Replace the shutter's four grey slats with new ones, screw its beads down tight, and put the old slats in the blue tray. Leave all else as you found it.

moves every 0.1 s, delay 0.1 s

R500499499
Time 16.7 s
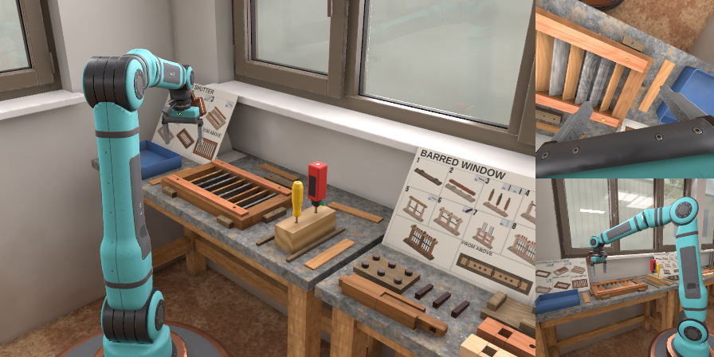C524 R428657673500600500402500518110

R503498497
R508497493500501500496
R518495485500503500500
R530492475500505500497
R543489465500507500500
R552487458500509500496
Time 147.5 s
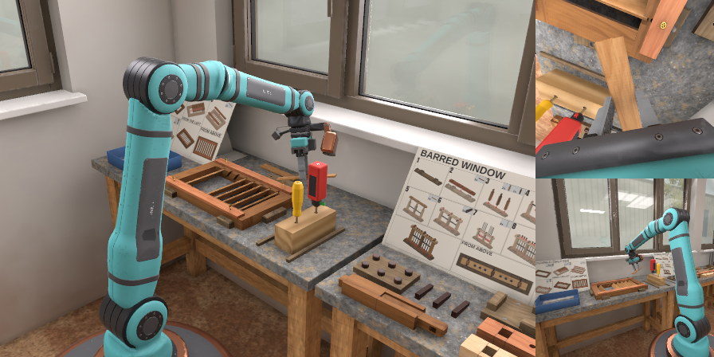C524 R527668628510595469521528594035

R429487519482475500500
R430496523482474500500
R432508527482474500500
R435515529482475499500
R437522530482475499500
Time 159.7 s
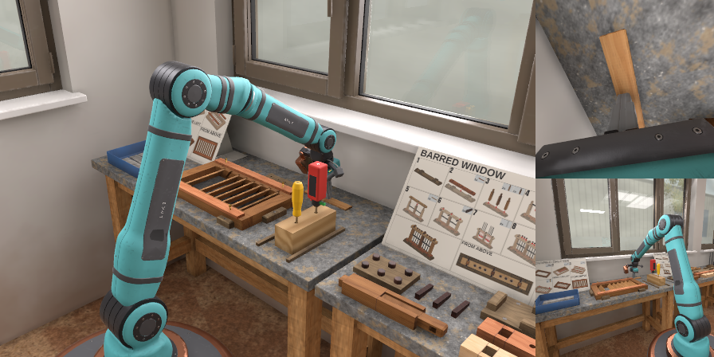C524 R552695645518597517429524434000

R500483496496500504500
R502478494493500508500
R503479491490500511500
R504481491488500513500
R503485492490500511500
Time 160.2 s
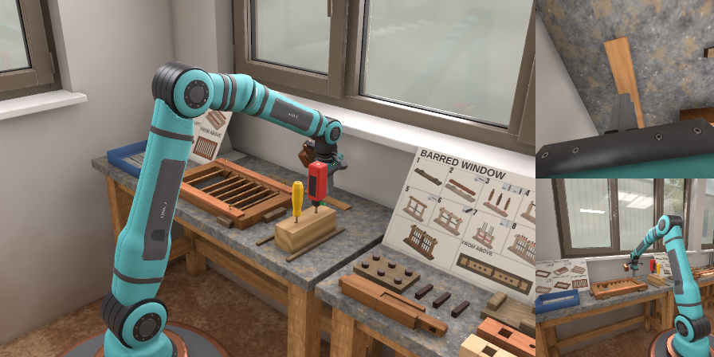C524 R553690643509599509428513432000

R503490494492500508540
R501494496495500505540
R500496497498500502540
R499498499499500501520
R499498499
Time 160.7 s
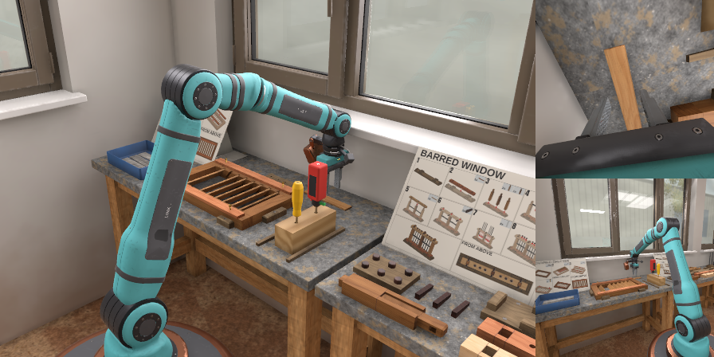C524 R554687641500600500427500432050

hold
hold
hold
R498503501
R497510502
R495523503
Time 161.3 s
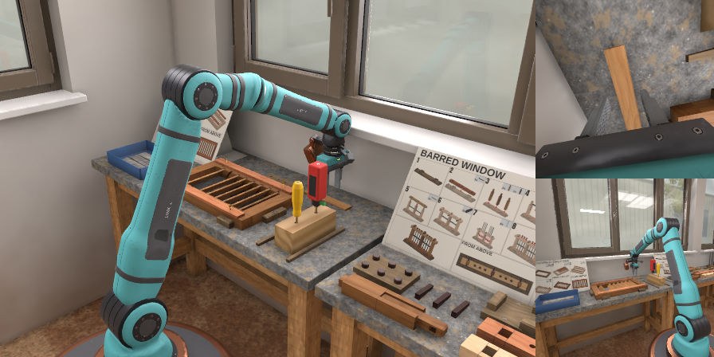C524 R553688641500600500427500432050

R495532504
R496529503
R497519501
hold
hold
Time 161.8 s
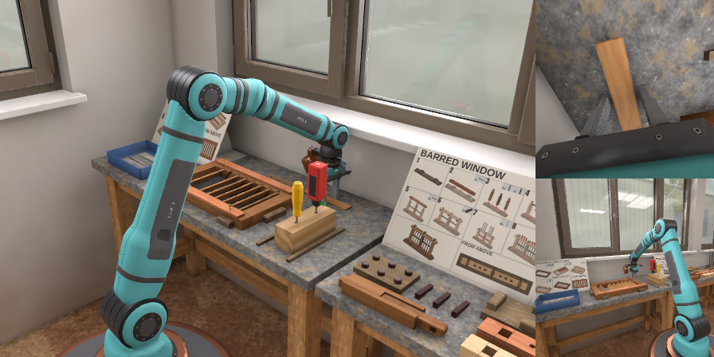C524 R552697643500600500427500432050

hold
R499499500500500500460
R499499500500500500460
R499499500500500500461
hold
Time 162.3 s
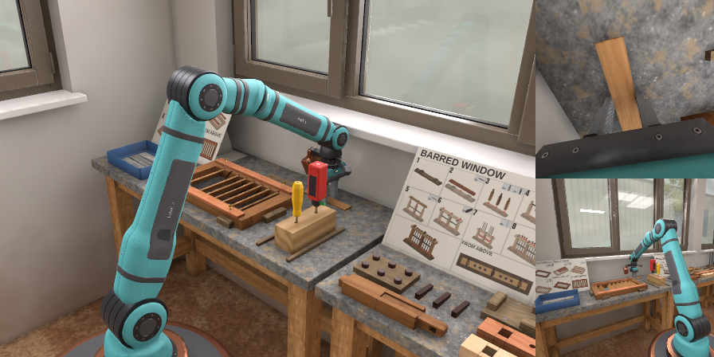C524 R552698643500600500427500432035

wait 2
R499493499
R498485499500501499500
R490473500500504497500
R479463501500508495500
R463458502500514490500
R449457502500519487500
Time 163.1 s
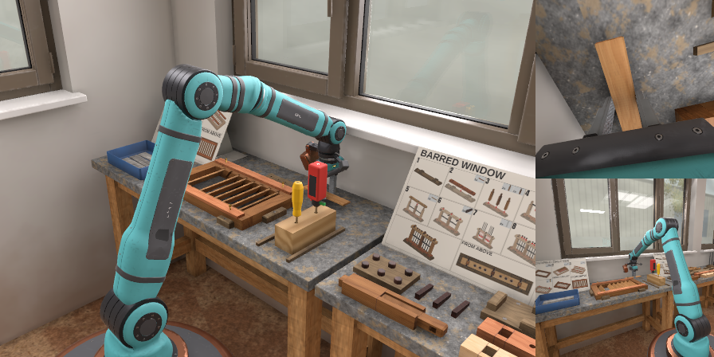C524 R549690643503600500424502436035

R439458502500523484500
R435458503500525483500
R435458503500525483500
R434459503500525483500
R433462503500526483500
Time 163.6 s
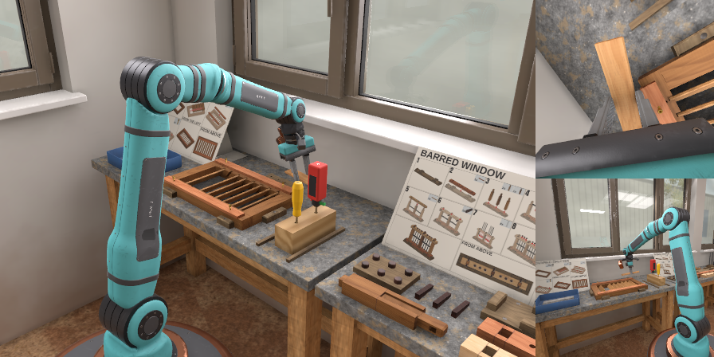C524 R527675644522597495410519460035

R431466505500527482500
R430475508500529481500
R429485512500530480500
R430499516500531480500
R431510519500531480500
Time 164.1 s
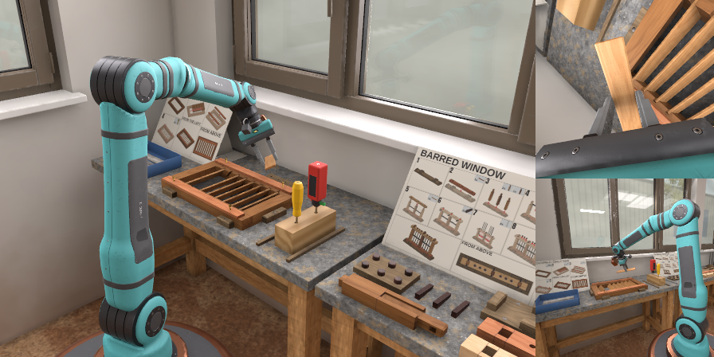C524 R500663646542589483409542495035

R433520521499531480500
R434526523499531480500
R435529524499530480500
R437529524499529480500
R443528521499526483500
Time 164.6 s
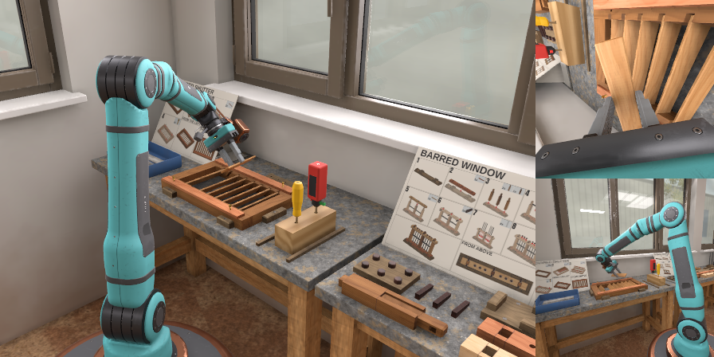C524 R473670655554575462430565529035

R452526518500522486500
R467523514500515491500
R480520509
R490513505
R496506502
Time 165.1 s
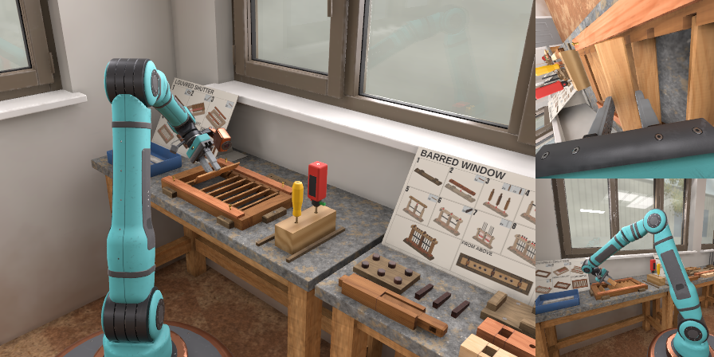C524 R454681662554564446454577545035

R499501501500501500500
hold
hold
R500499499
R499501500
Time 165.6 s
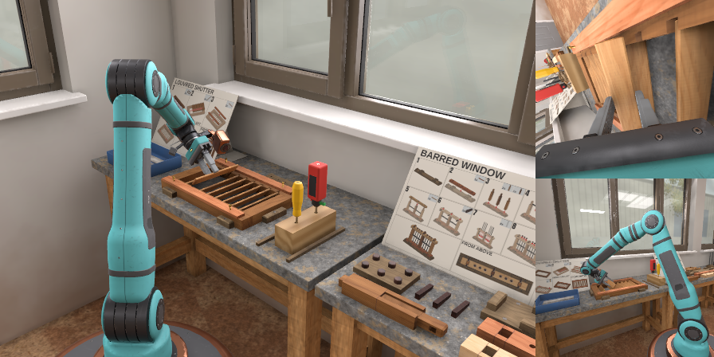C524 R454682663554564445455577546035

R497504502501499499500
R496508505501498498500
R494510506
R494510506
R494509506
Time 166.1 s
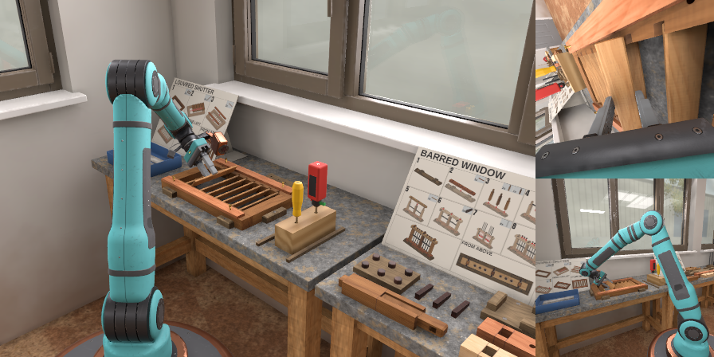C524 R452685665556564447455577546035

R495508504
hold
R499502500
hold
hold
R501498499500500500510
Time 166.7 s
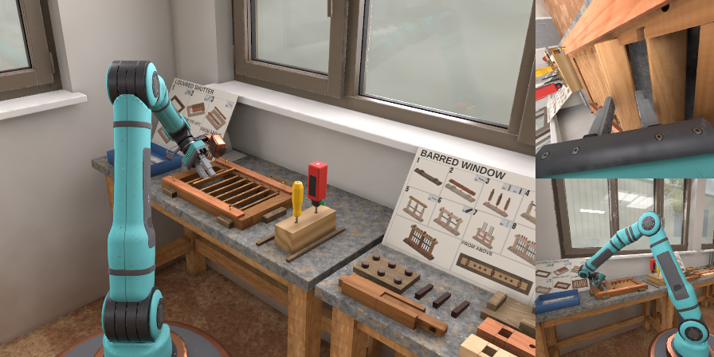C524 R451688666556564447456577546035

R502498498501500501505
R501500499505500505500
R499504500509500509500
R498506501513500513500
R498507501515500514500
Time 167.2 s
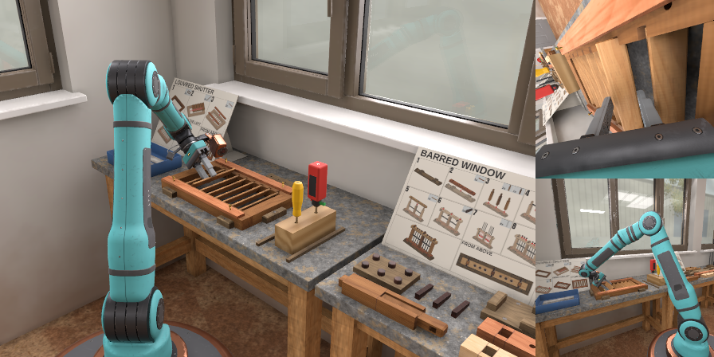C524 R451688666553568449452573548040

R499506501515500515500
R499504500515500514500
R499500501515500514500
R498494502516500515500
R493488506517500516500
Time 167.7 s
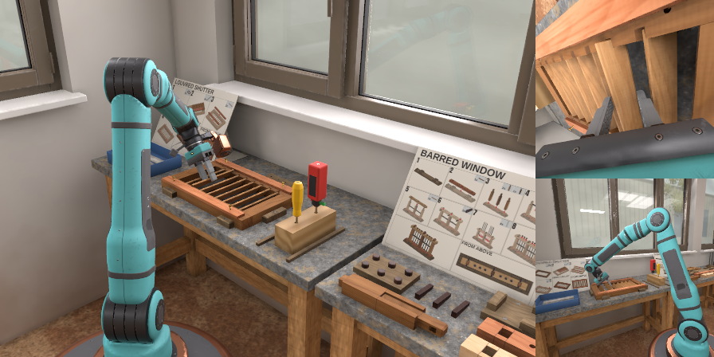C524 R450691667538586465440552561040

R489486510518500517500
R488489512518500517500
R490495510517500516500
R493501508516500515500
R494503506515500514500
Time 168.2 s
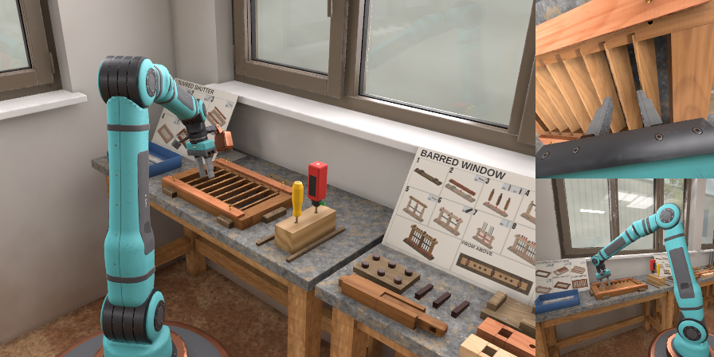C524 R446687671515598488431519570040

R494504505514500514500
R496502504513500512500
R497500502510500509500
hold
hold
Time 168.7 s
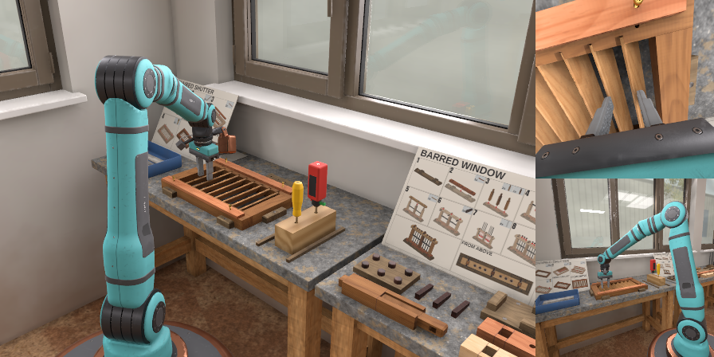C524 R445689673499600505430496571040

hold
hold
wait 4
R500493499
R500486498500501500500
R500481493500507500500
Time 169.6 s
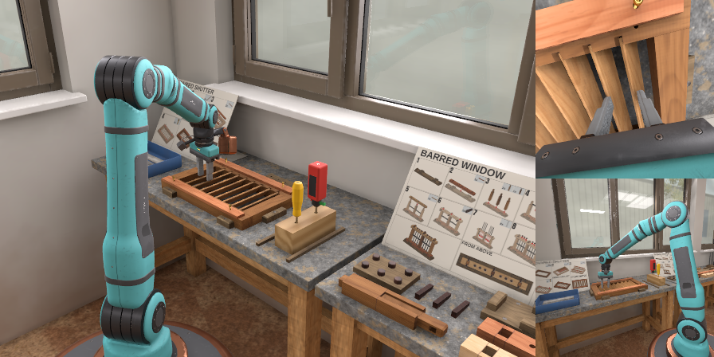C524 R444689673497600507430493571040

R500480487499514500503
R500484479499523501500
R500490473498530501500
R500494469498535501500
R500496467498537500500
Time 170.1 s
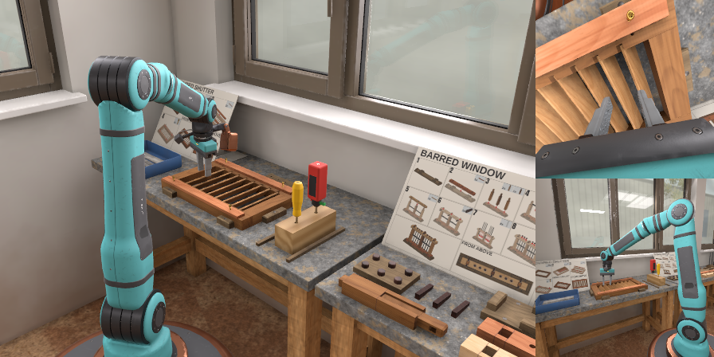C524 R445682666498600506451494587043

R500497466498538500500
R500497466498538500504
R500498465498538501500
R500497466498538501500
R499497466498538501500
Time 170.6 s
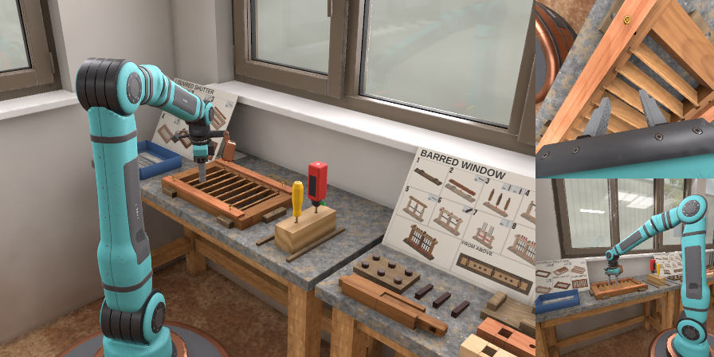C524 R445681654500600504496496600047

R499497466498538501500
R499498466497537501500
R500498467497536501503
R500498470498532500500
R500497475498528500500
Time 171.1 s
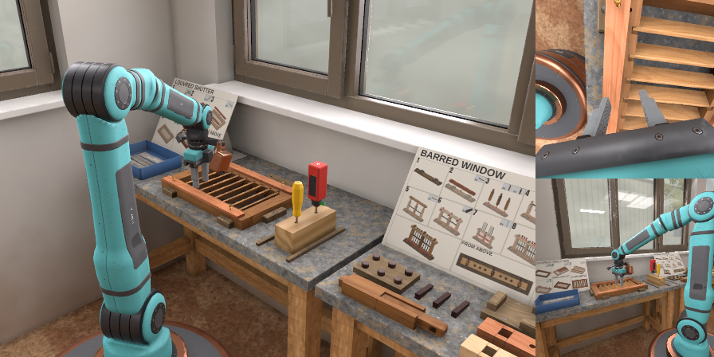C524 R445681641500600502547499588050

R500498481499521500500
R500498487499514500500
R500499492
hold
R499499498500501500500
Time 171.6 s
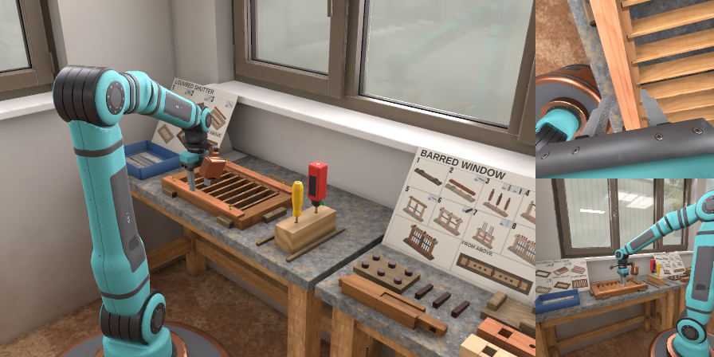C524 R445680633500600500570500571050

hold
hold
hold
R500502499
R500506500
R501514500
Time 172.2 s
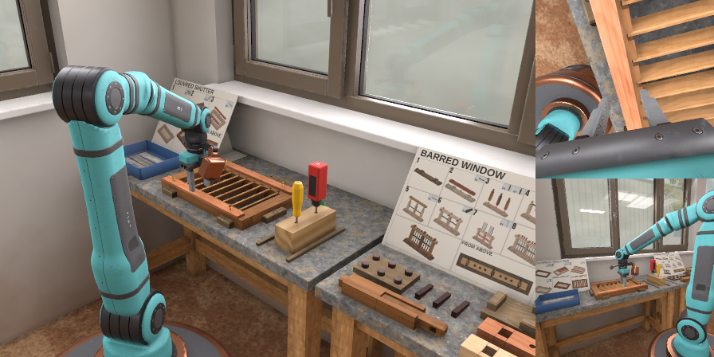C524 R445681633500600500571500570050

R501519500500500500496
R500519500
R500515500
R500509500
hold
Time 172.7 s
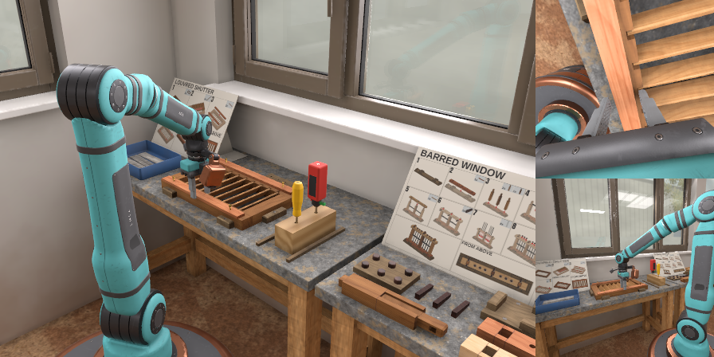C524 R445688633500600500571500570046

hold
hold
R499499499500500500460
R499499499500500500460
R499499499500500500467
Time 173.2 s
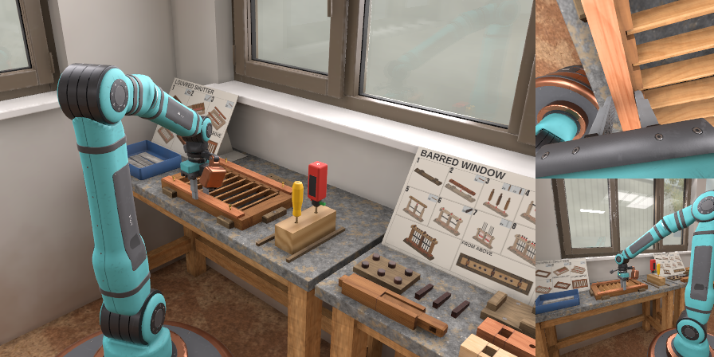C524 R445688633500600500571500570031

hold
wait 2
R500493499
R500488499
R500483499
R500482500
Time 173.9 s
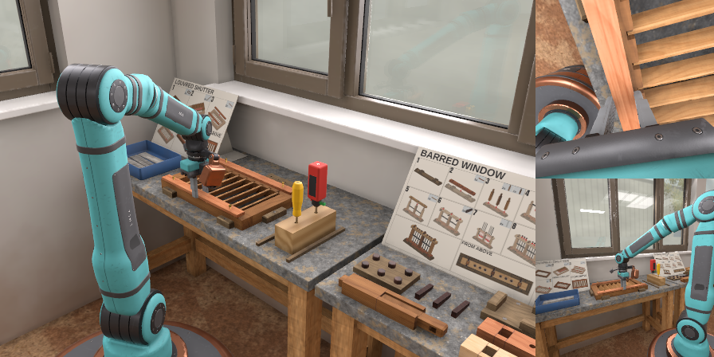C524 R445686633500600500571500570031

R502485502
R505490504
R507496506
R508500507
R507503505
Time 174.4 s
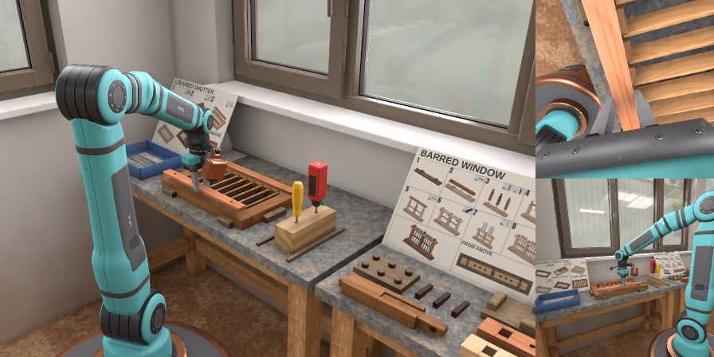C524 R447683635500600500571500570031

R505503503
R502502501
hold
hold
hold
R500500500
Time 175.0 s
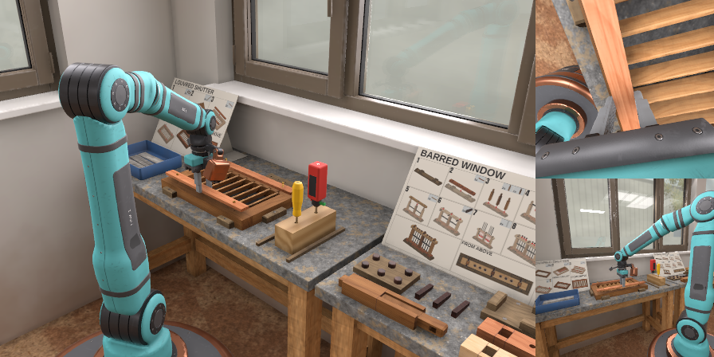C524 R448684636500600500571500570031

R500501500
R500503500
R500505499
R500507499
R500508499
R500508499
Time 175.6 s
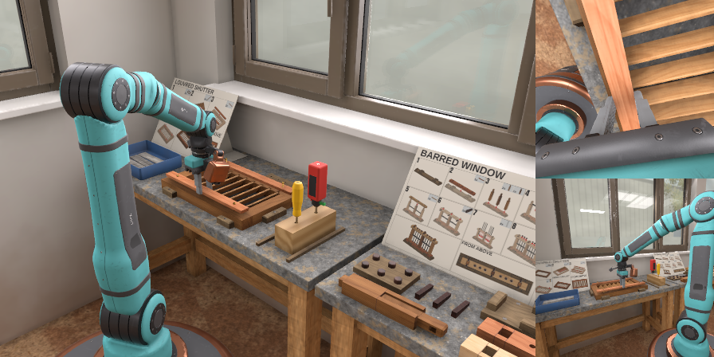C524 R448686636500600500571500570031

R500506499
hold
R500501499500500500515
hold
hold
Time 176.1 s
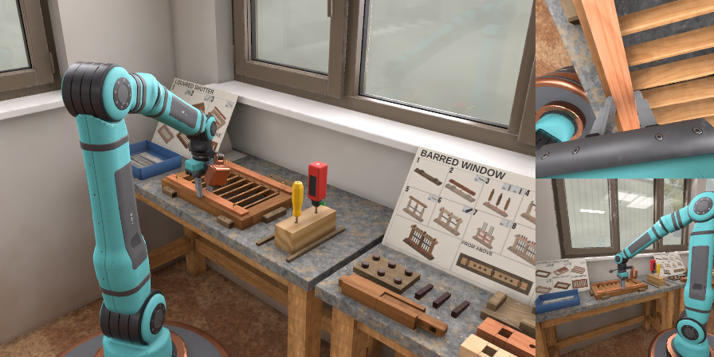C524 R448688636500600500571500570035

hold
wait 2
R499494500
R501488501
R508480508
R518477517
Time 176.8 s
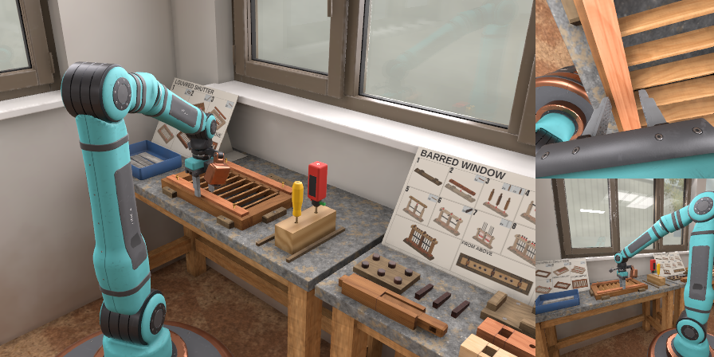C524 R448686637500600500571500570046

R532482531
R543489541500500500503
R551495548
R554497550
R554498551
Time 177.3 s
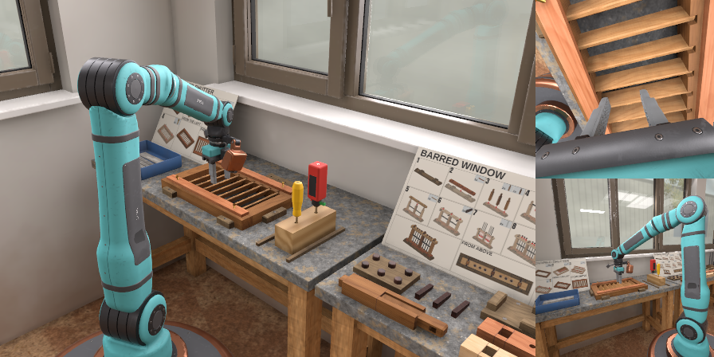C524 R463681651500600499571501570049

R553498551
R549498547
R543498541
R533498530
R522498520501501500500
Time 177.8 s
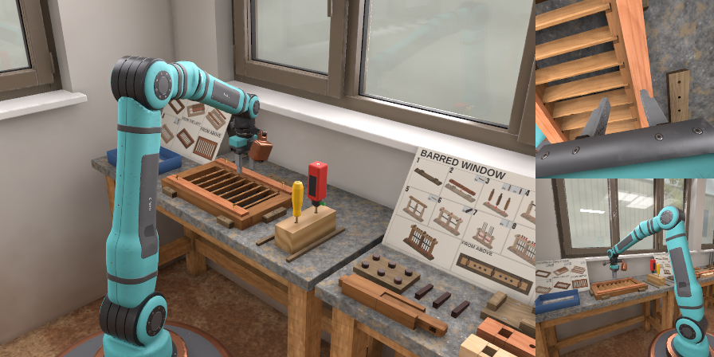C524 R484681671500600499571501570049

R512498511
hold
hold
R499498500500500499500
hold
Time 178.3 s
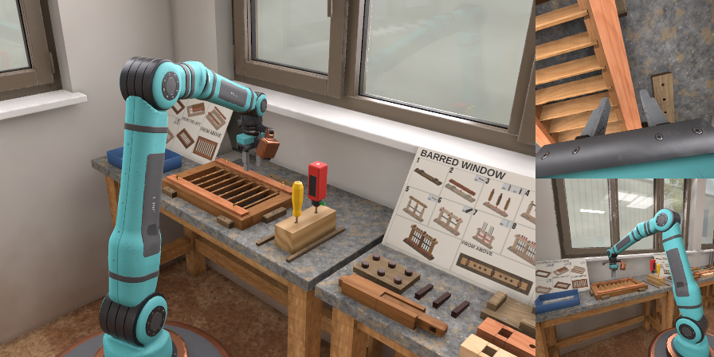C524 R487680674499600500572500570049

hold
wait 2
R500503500
R500507500
R500514500
R500519500500500500497
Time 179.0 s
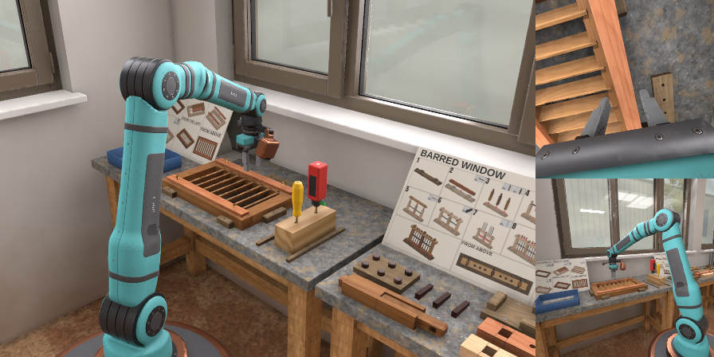C524 R487682674500600500572500570049

R500518500
R500515500
R499508499
R499503499
R499500499
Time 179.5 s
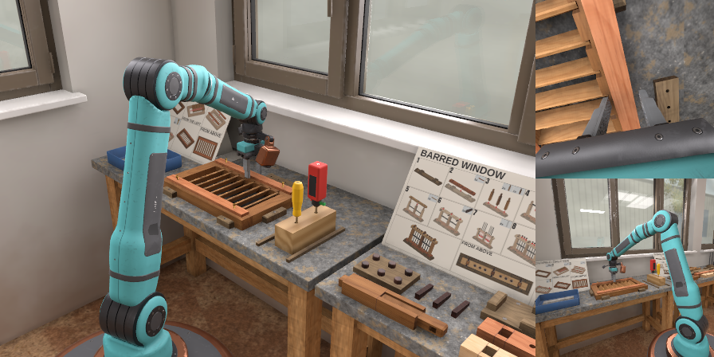C524 R487688675500600500572500570046

hold
R499499499500500500460
R499499499500500500460
R499498500500500500460
hold
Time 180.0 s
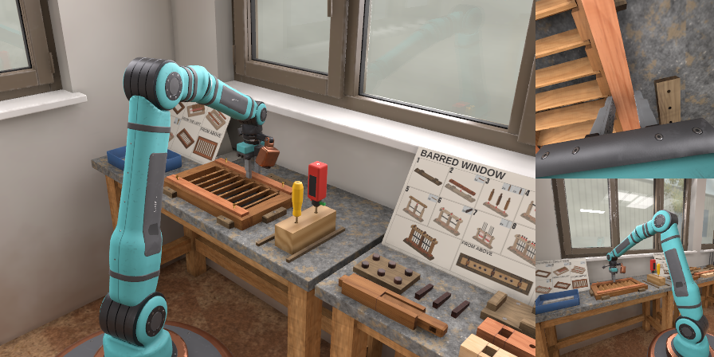C524 R487688675500600500572500570031

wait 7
R499493499
R499487499
R499482499
R499481499
R497485497
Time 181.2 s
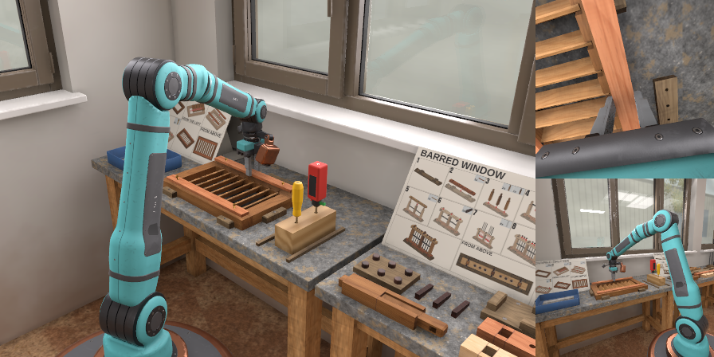C524 R487685675500600500572500570031

R495490495
R492496493
R491500492
R492502493500499500500
R494503495
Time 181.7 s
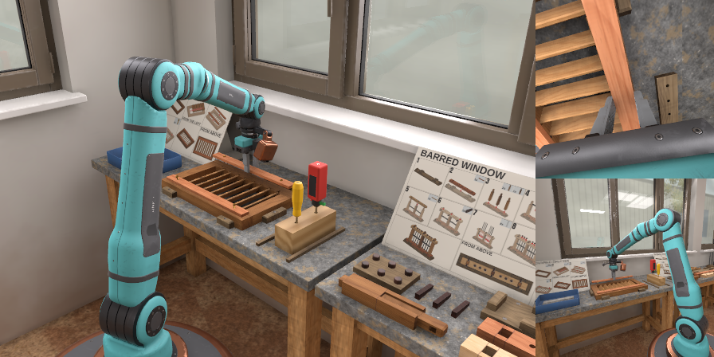C524 R485682673500600500572500570031

R496502497
hold
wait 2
R499499499
R499501499
R499503499
